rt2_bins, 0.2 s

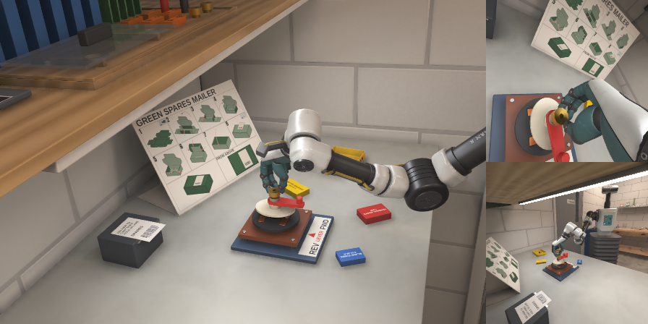R 512 -482 991, 0 -1 -100, 31 -95 1, 5, tips 5 36 121, 26 60 125, 6 51 121, -10 42 56, -22 42 51. Base. Camera 795 573 1620, -17 -88 -45, -97 23 -8

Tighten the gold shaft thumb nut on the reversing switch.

0 128 128 128 128 128 128 255 126 115 135 130 138 132 129 137 131 128 127 132 128 128 129 128 128 128
